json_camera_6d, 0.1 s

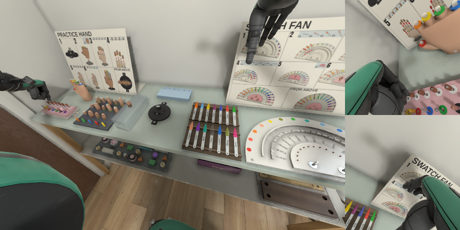R 214 -178 349, 10 69 71, 40 -68 61, 96, tips 15 -12 123, 21 106 124, 4 106 125, -13 107 122, -28 104 102. L -618 -79 631, -8 64 76, 7 77 -64, 0, tips 21 -44 80, 17 -48 125, 6 -44 75, -10 -40 67, -22 -39 60. Camera 403, -10 -69 -71
{"right": {"position": [0.214, -0.178, 0.349], "rotation": [-0.910, -0.229, 0.346, 0.404, -0.682, 0.610], "gripper": 0.096, "thumb": [0.015, -0.012, 0.123], "index": [0.021, 0.106, 0.124], "middle": [0.004, 0.106, 0.125], "ring": [-0.013, 0.107, 0.122], "little": [-0.028, 0.104, 0.102]}, "left": {"position": [-0.618, -0.079, 0.631], "rotation": [0.994, 0.000, 0.106, 0.068, 0.765, -0.640], "gripper": 0.000, "thumb": [0.021, -0.044, 0.080], "index": [0.017, -0.048, 0.125], "middle": [0.006, -0.044, 0.075], "ring": [-0.010, -0.040, 0.067], "little": [-0.022, -0.039, 0.060]}}

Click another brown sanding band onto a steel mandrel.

{"right": {"position": [0.214, -0.178, 0.349], "rotation": [-0.909, -0.230, 0.347, 0.405, -0.681, 0.610], "gripper": 0.096, "thumb": [0.015, -0.012, 0.123], "index": [0.021, 0.106, 0.124], "middle": [0.004, 0.106, 0.125], "ring": [-0.013, 0.107, 0.122], "little": [-0.028, 0.104, 0.102]}, "left": {"position": [-0.617, -0.073, 0.636], "rotation": [0.995, -0.001, 0.102, 0.067, 0.764, -0.641], "gripper": 0.000, "thumb": [0.021, -0.044, 0.080], "index": [0.017, -0.048, 0.125], "middle": [0.006, -0.044, 0.074], "ring": [-0.010, -0.040, 0.067], "little": [-0.022, -0.038, 0.061]}}
